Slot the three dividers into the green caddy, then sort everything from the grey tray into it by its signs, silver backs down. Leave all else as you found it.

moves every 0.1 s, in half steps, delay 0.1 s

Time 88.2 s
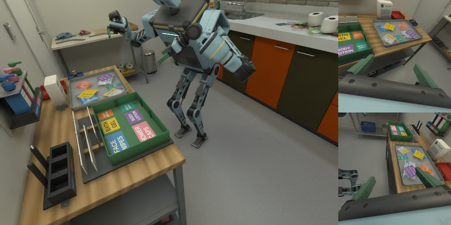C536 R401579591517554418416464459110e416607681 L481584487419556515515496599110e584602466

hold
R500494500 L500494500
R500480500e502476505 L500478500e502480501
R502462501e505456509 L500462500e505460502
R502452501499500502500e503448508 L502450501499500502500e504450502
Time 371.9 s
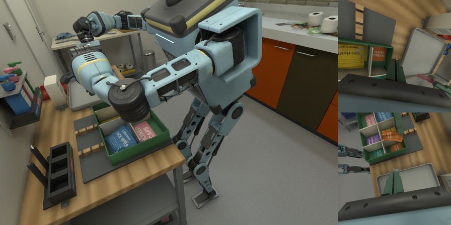C536 R397586474520585451408499461002e428548564 L402599431473589536457455579002e467566355

hold
hold
hold
hold
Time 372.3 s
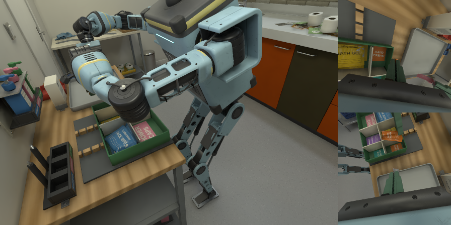C536 R397586474520585451408499461002e428548564 L402599431473589536457455579002e467566355

hold
hold
hold
hold
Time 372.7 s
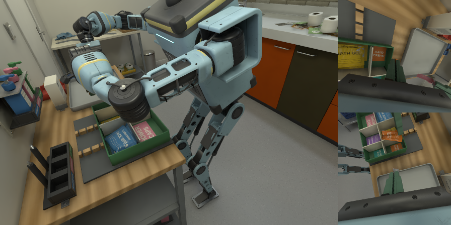C536 R397586474520585451408499461002e428548564 L402599431473589536457455579002e467566355

hold
hold
hold
hold
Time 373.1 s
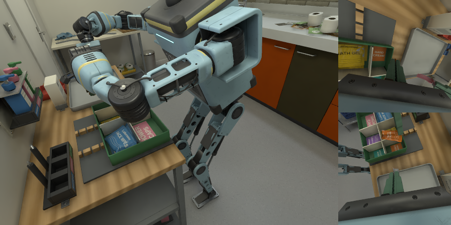C536 R397586474520585451408499461002e428548564 L402599431473589536457455579002e467566355

hold
hold
hold
hold
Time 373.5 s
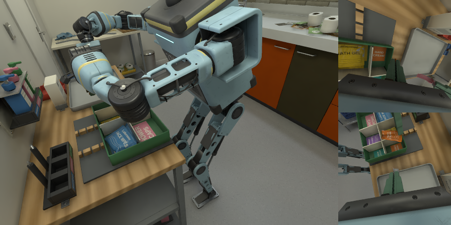C536 R397586474520585451408499461002e428548564 L402599431473589536457455579002e467566355

hold
hold
hold
hold
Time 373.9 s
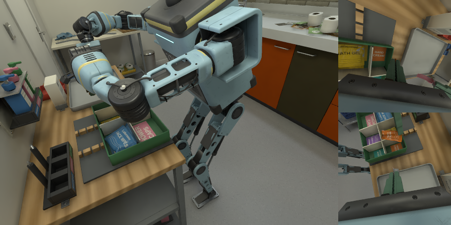C536 R397586474520585451408499461002e428548564 L402599430473589536457455579002e467566355

hold
hold
hold
hold
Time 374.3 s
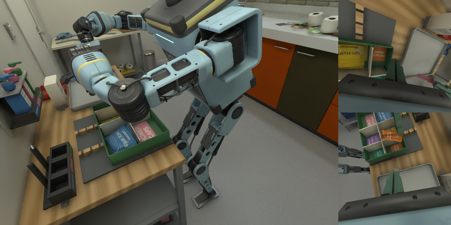C536 R397586474520585451408499461002e428548564 L402599431473589536457455579002e467566355

hold
hold
hold
hold
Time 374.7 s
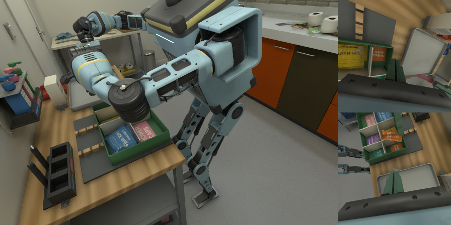C536 R397586474520585451408499461002e428548564 L402599431473589536457455579001e467566355

hold
hold
hold
hold
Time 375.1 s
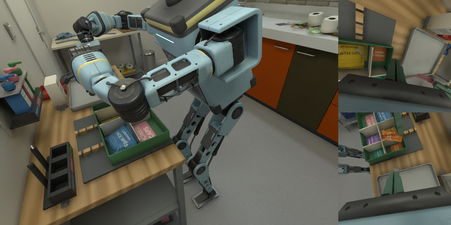C536 R397586474520585451408499461002e428548564 L402599431473589536457455579001e467566355

hold
L500504500498492499500
L500510500496482498500
L503516499495474496500
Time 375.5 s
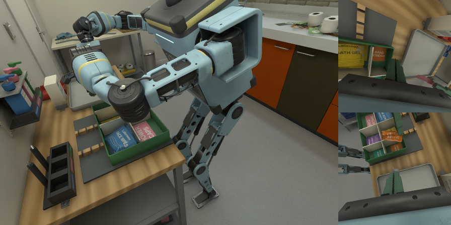C536 R397586474520585451408499461002e428548564 L402600430472590534454456577001e467566356

L503520497495468496500
L501522498495466496500
L501524498495470496500
L502534501495480496500
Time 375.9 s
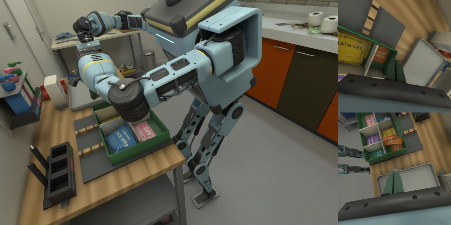C536 R397586474520585451408499461002e428548564 L402604430468592523435461565002e467567357

L502546501498490499500
L499552502500496500500
L499552502
L499546502
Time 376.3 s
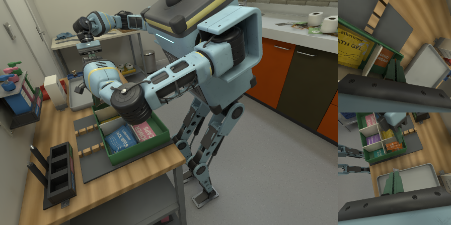C536 R397586474520585451408499461002e428548564 L402615430468593520430463561002e467572359

L500540500
L500532500
L500524500500500500511
L500512500
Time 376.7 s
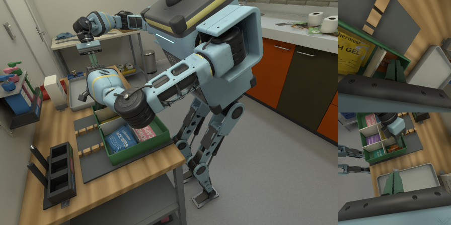C536 R397586474520585451408499461002e428548564 L402623430468593520430463561002e468576360

hold
hold
hold
hold
hold
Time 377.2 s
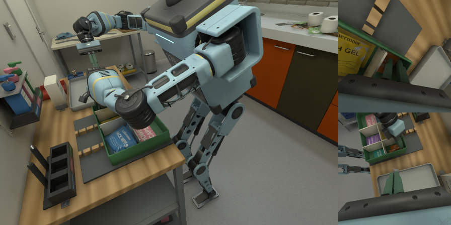C536 R397586474520585451408499461002e428548564 L402624430468593520430463561013e469577360

L503488499
L506472496
L508452492
L508434491
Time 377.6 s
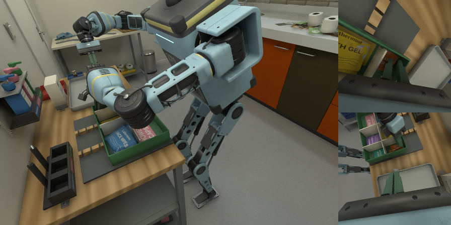C536 R397586474520585451408499461002e428548564 L403620430468593520430463561013e469576359

L512414488e493452482
L515402485497502501500
L519414476491512505500
L523436467488520508500
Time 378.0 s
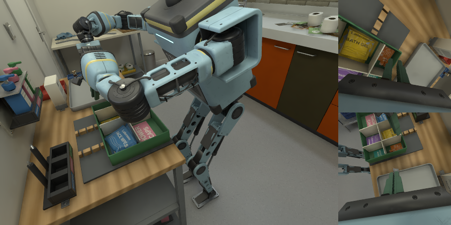C536 R397586474520585451408499461002e428548564 L406600427467592519432463563013e467566355

R500500500 L526460461484524511500
L526478457481528514500
L526486457479530513500
L525486458479530513500
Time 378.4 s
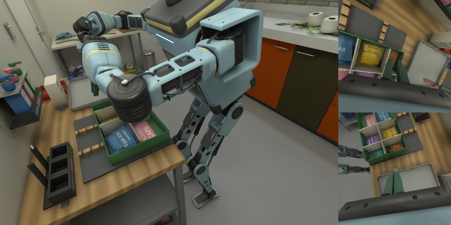C536 R397586474520585451408499461002e428548564 L412592418462591514449466579013e471560347

L525486458479530513500
L525486458481528514500
R506498492502506501500 L525486458482528512500
R511498481502514501500 L524486460480528511500
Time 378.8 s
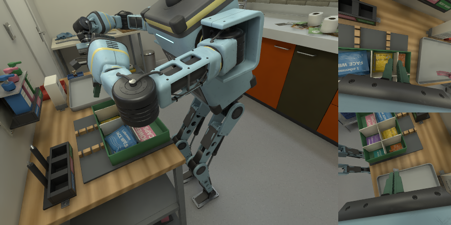C536 R397586473520585451408499461002e428548564 L417589409455589509472476593013e477556338

R515498470502524501500 L526484461481530514500
R519498460504530500500 L527486459483532514503
R524496456506534501500 L529488458486532516500e556488452
R525496454506534501500 L532490457489532515500
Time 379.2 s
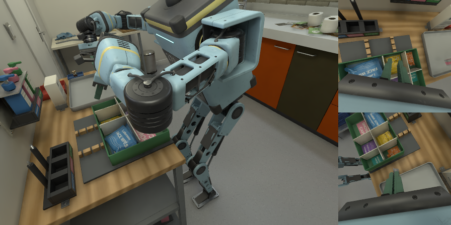C536 R401585466510586451402500480002e427548563 L423586400447585509497488599016e485553329

R526498457506534501500e480484476 L534490458493532516503
R526498457504536500500e477482468 L535492461495532515507
R526498457504536500500 L537496460500534515500
R529500458505534498500 L539498460504534515505
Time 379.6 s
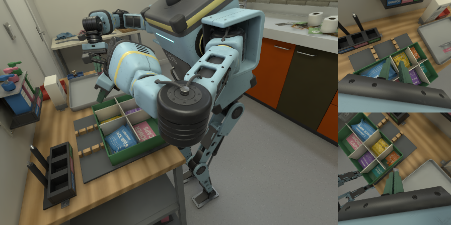C536 R406585456497588453400500507002e422545558 L431584390440578519523494597023e502552318

R533498455505534498500 L540498463506534516500
R533500454505536498500 L542500464507534514505
R537502455505536498500 L542502464509534515500
R539502456505536498500 L541502466511534516505
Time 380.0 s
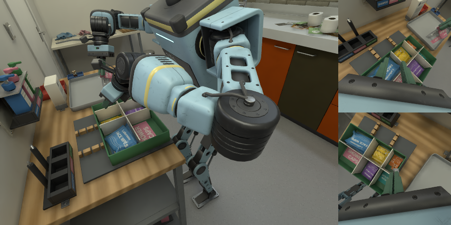C536 R413585446486590459405500533002e415543546 L440584382439570538547494588033e526555310

R542502455503534497500 L541500466510534513500
R544502454503534497500e472478409 L541498466510534513505
R547504453503534497500e476478400 L542500464511534516500
R547504453503534497500e484478397 L544500465511534516505
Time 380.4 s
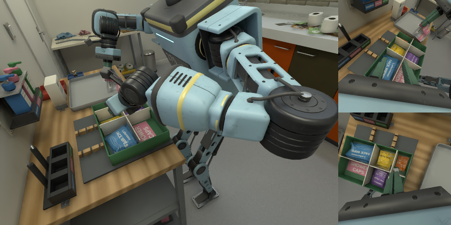C536 R423585436478592467417500556002e407540528 L449584374444560558568494573043e547554309

R549504452503536497500 L546500465509534515500
R549504452503536497500 L543500466509534515500
R549506454503536497500 L536500472508528512500
R545504456503534497500 L523498482507518510500
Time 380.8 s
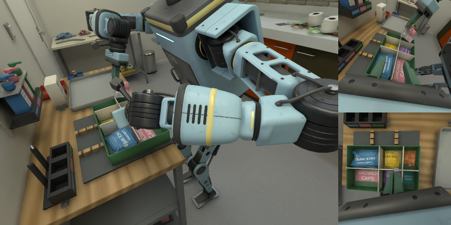C536 R434586425472593476435500576002e405536504 L459584366454549574584498554047e559553310

R535502465501526498500 L512498492505510504500
R526502476501518498500 L505500498502504501503
R513502490
R503500497 L499500502
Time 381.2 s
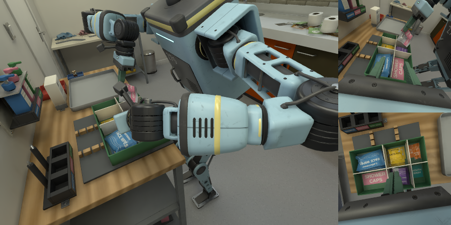C536 R441587418470594483449500586002e407534486 L461584364457546578588499548050e560553311

hold
hold
hold
hold
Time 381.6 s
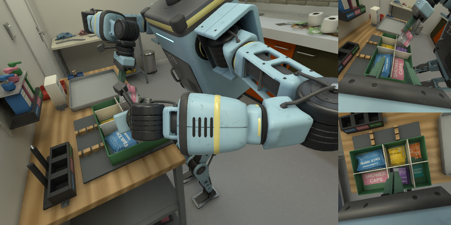C536 R441587418470594482449500586002e408534486 L461583364457546578588499548050e560553311

hold
hold
hold
hold
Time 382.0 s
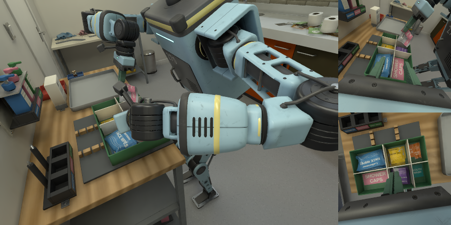C536 R441587418470594482449500586002e408534486 L461583364457546578588499548050e560553311

hold
hold
hold
hold
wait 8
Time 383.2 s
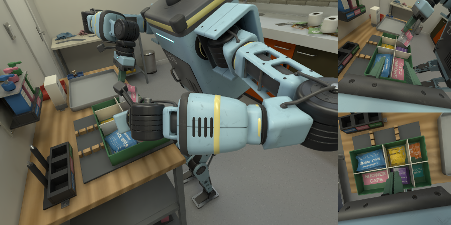C536 R441587418470594482449500586002e407534486 L461583364457546578588499548050e560553311

hold
hold
hold
hold
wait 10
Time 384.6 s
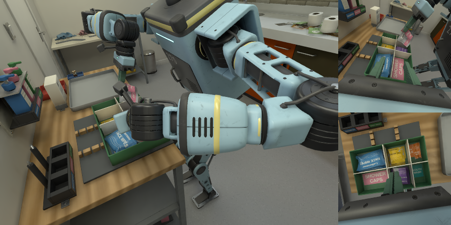C536 R441587418470594482449500586002e407534486 L461583364457546578588499548050e560553311

hold
hold
hold
hold
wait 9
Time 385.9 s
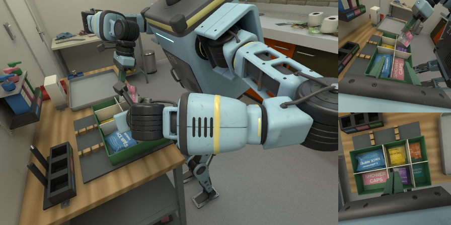C536 R441587418470594482449500586002e407534486 L461583364457546578588499548050e560553311

R505520498502502495500 L508496486498494499500
R511540496505504489500 L516492468496486498503
R514552493507504488500e500528485 L527488448495478496500
R517556490508504486500 L536486433494470493503
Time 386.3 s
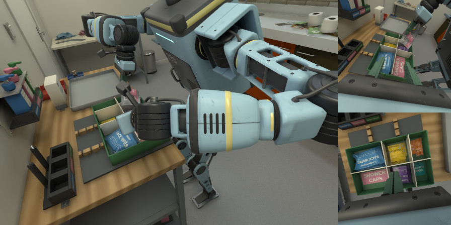C536 R442592417474596485451500587002e407538485 L463582359452548574584500554053e564550312

R522552479506504487500 L541484426494468493500
R525542467504502491500 L542482424494468493500
R528528456502500495500 L539484425492468494500
R527516453 L537486431493470495500
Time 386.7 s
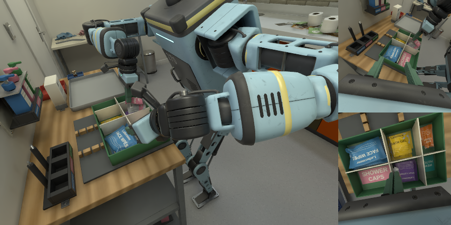C536 R447603411482598490453500588002e409545478 L472578343439554558568499573056e580541318

R517508470e514520469 L524492460497482497500
R507502490e505532489 L507496488498494499503
Re501538498 L497500501
R504504491e507534490 L501498494500498500500
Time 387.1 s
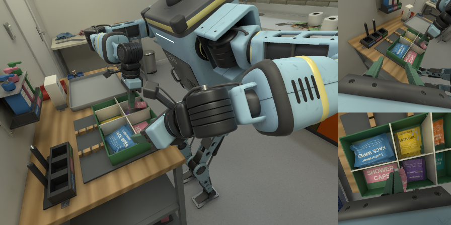C536 R450604406483598490453500588002e412550471 L477577336433556549559500581059e588536324

R516510468 L511496481499492497500
R526516450 L514496478499490497500
R529524449 L507498488
R526528450
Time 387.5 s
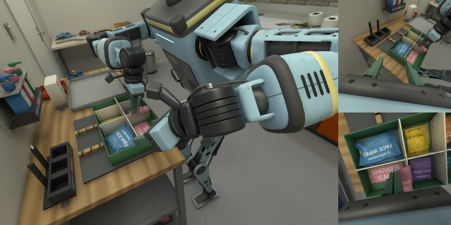C536 R454607398483598491453500588002e415555465 L478576332432557545555499584059e590535325

R525530452
R525530452
R527532453
R526532455
